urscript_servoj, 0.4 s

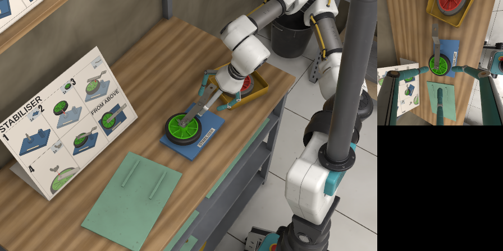R joints 116 50 -84 130 -89 88 109, 446 -97 997, 39 10 -91, -82 49 -30, 70, tips 0 -41 200, 36 21 199, -36 20 199. Torso joints 253. Camera -55 762 2287, 32 -48 -82, -84 -55 0
servoj([2.0255, 0.8780, -1.4644, 2.2745, -1.5607, 1.5390, 1.9027])
rq_move(153)
set_thumb([0.000, -0.041, 0.200])
set_index([0.036, 0.021, 0.199])
set_middle([-0.036, 0.020, 0.199])
set_torso([0.253])

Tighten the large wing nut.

servoj([2.0395, 0.8902, -1.4487, 2.3111, -1.5633, 1.5416, 1.9282])
rq_move(152)
set_thumb([0.000, -0.042, 0.199])
